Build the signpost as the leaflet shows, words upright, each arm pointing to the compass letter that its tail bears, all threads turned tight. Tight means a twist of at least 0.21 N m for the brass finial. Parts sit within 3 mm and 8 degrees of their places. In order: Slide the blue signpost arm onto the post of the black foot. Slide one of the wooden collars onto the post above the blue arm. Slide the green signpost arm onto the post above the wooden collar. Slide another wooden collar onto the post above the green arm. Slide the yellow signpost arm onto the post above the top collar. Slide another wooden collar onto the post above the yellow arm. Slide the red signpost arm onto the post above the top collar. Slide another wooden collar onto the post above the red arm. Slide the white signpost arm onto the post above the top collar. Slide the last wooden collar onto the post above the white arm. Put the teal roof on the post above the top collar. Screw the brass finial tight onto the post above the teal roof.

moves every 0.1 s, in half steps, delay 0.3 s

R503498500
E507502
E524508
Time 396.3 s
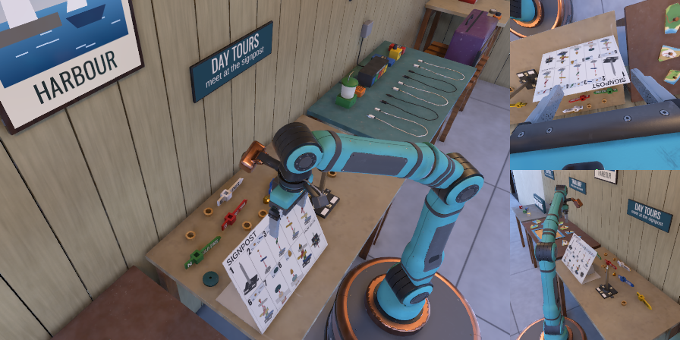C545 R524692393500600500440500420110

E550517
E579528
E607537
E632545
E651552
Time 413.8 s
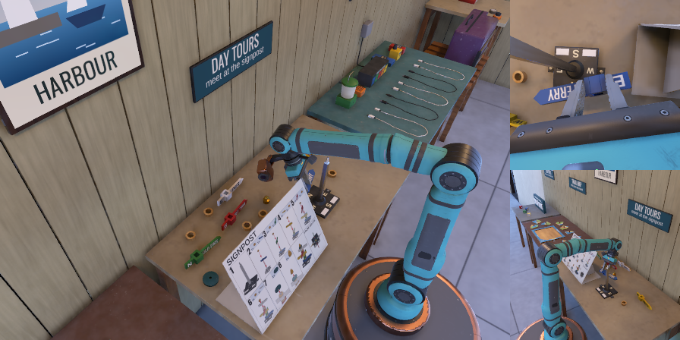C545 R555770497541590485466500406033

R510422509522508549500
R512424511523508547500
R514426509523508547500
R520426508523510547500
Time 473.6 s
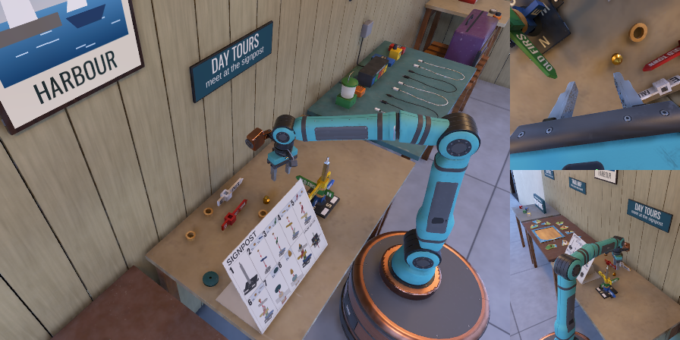C545 R527773512498600503423501437059

R400516472512442524500
R400516472509442526500
R400516468508440527500
R399516467504440527500
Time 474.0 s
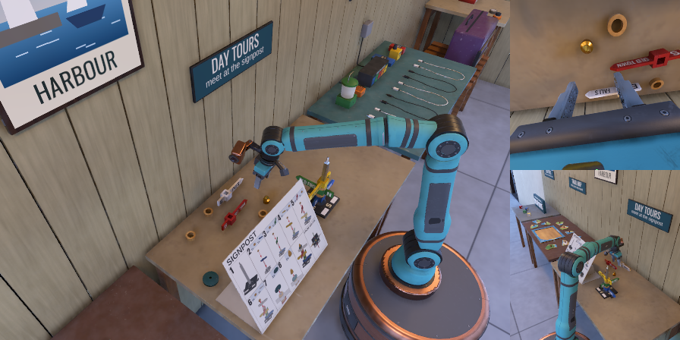C545 R508777507483598510452501412059

R400518467502442527500
R399520466498442527500
R400522464496442528500
R403530465494444527500
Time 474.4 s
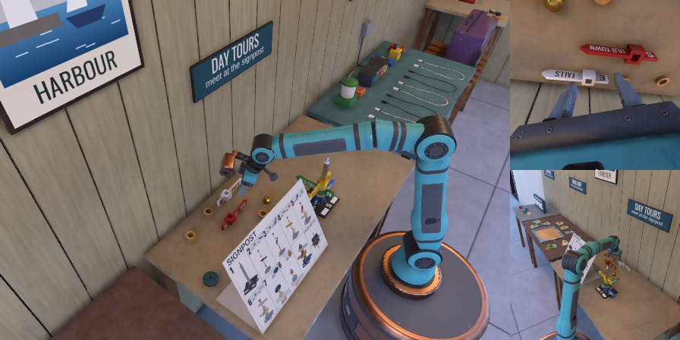C545 R489781501465593505489501401059

R410536467492450525500
R423548473493462519500
R441554477495474514500
R462550485496486508500
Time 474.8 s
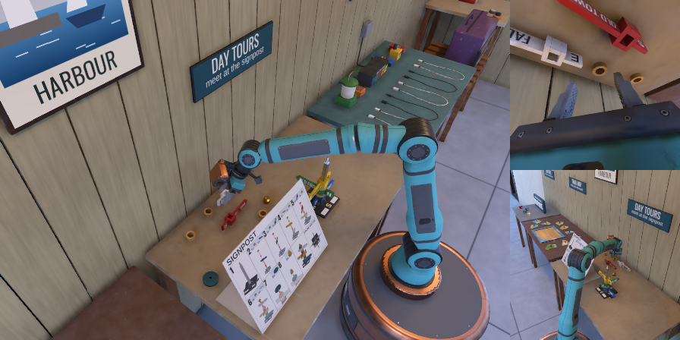C545 R470786494452587487526500403059

R481538491
R492520497
hold
hold
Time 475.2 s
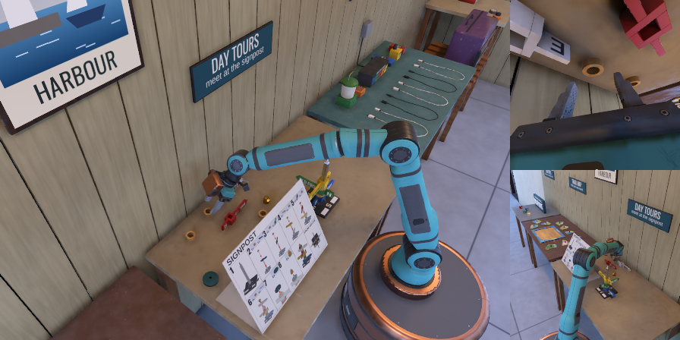C545 R459796490448582477541500409059

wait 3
R504496502
hold
hold
R504496500
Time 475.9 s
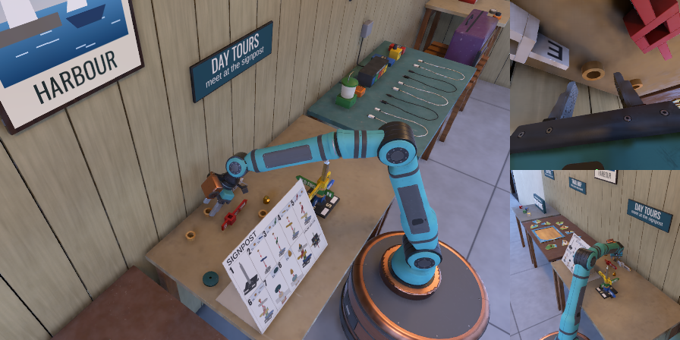C545 R458798489448582477541500409059

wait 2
R500508500
R498520498
R496524498
R496520498
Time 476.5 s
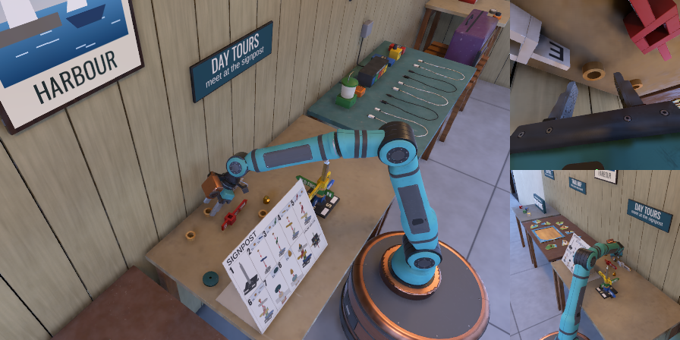C545 R459798490448582477541500409059

R498510498
R500504498
hold
R502498500500498502460
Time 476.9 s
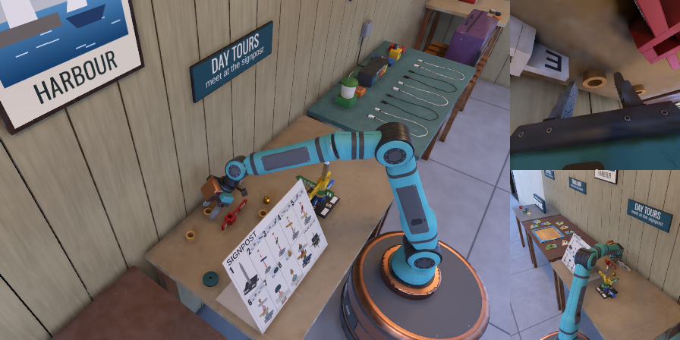C545 R458803489448582477541500409059

R502498500500498502460
R502496502500500500460
R502496500500500500463
R502496500
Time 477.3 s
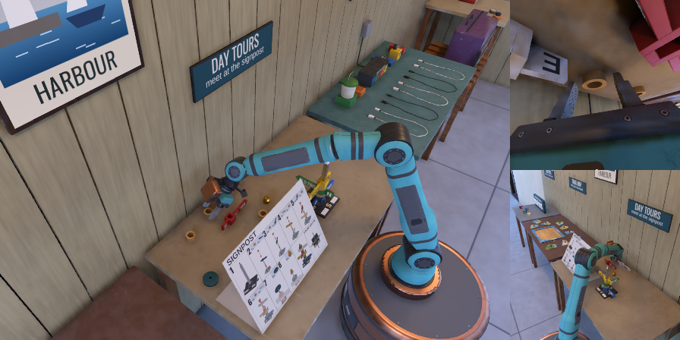C545 R457803489448582476541500409048

hold
hold
R502470500
R506446501500502500500
R524422503500504500500
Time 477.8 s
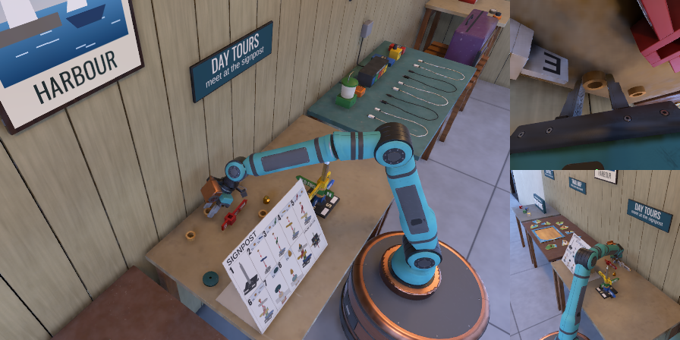C545 R457803489448582476541500409035

R547416507500508500500
R575410512500514500500
R597408513500520500500
R613414516500522500500
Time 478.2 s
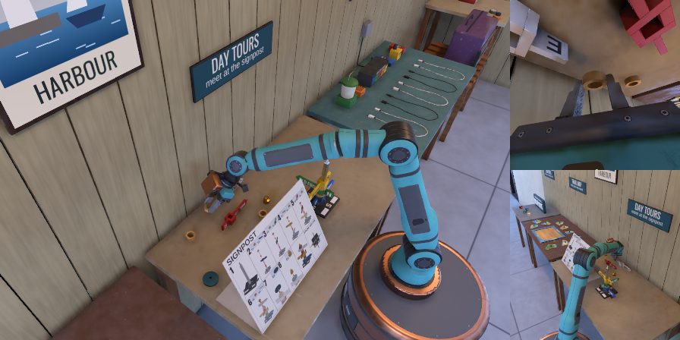C545 R460794489447582477540500408035

R622420516500522500500
R624424518500522500500
R625426518500524500500
R625428517500524498500
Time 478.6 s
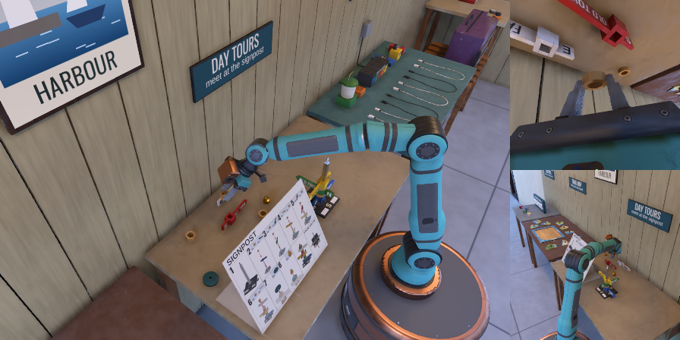C545 R477778492445582483529500404035

R627430519500524498500
R628430518500524498500
R627430517502524500500
R629432518502526500500
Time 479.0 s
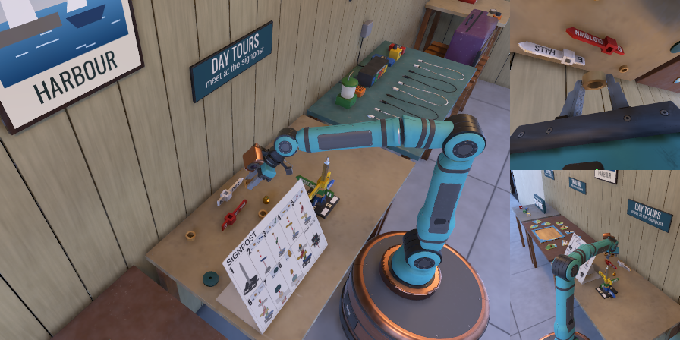C545 R500765495443582492514499401035

R629432517500526500500
R631434517500524500500
R629434517500524500500
R630438517501524497500
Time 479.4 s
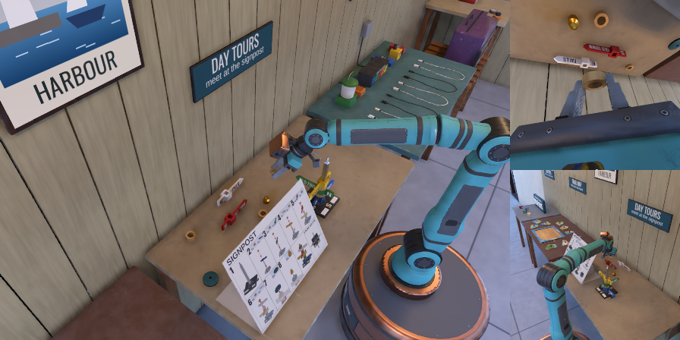C545 R524752498442582501498500400035

R628440517501526497500
R621448518502524499500
R609460520500522500500
R588480522500520500500
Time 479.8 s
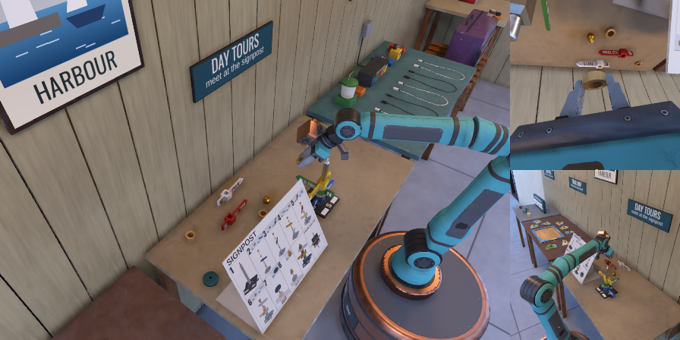C545 R548741502443582510482500402035

R567496523499516498500
R539512522501512497500
R517518517502508499500
R503516510
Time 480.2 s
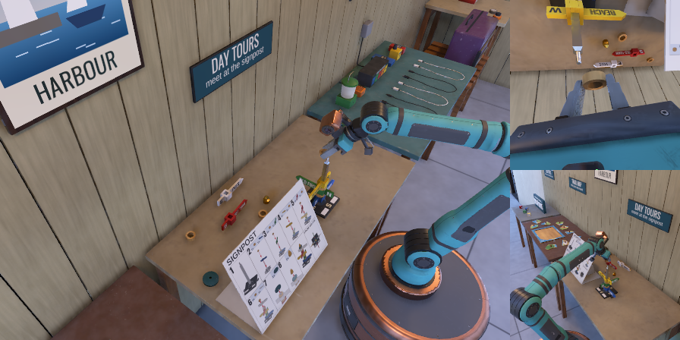C545 R567735506445582518469499405035

hold
hold
hold
hold
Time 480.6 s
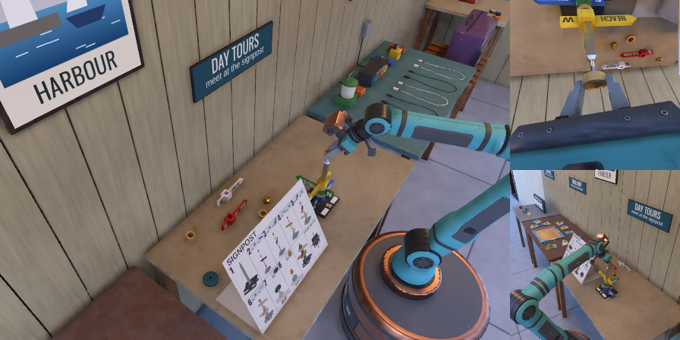C545 R570738509446582521464500407035

hold
R500498497
R500500497
R500500497
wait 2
R502518499
R503538497
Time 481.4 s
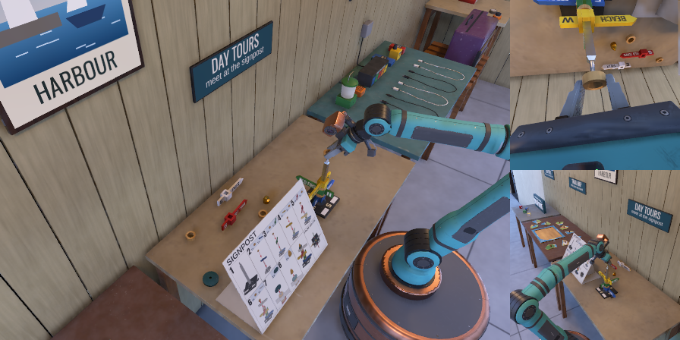C545 R570738508446582521464500407035

R503546497
R502538499
R502530499
R502530499
R502542499
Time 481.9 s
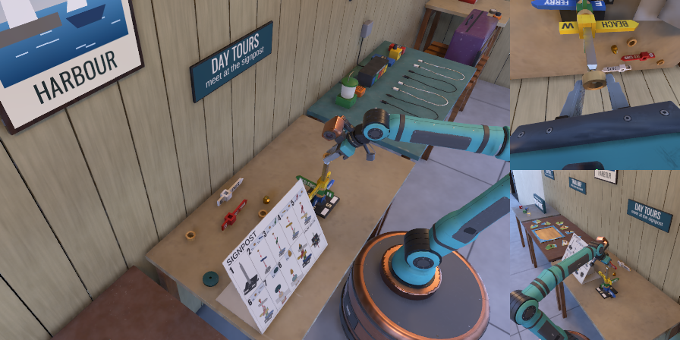C545 R570743508446582521464500407035

R502560499
R503578500
R503586500
R502574499
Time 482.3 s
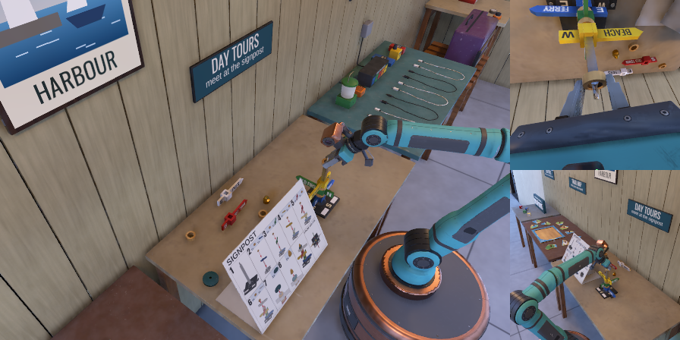C545 R570750508446582521464500407035

R502556499
R502532499
R502516499
hold
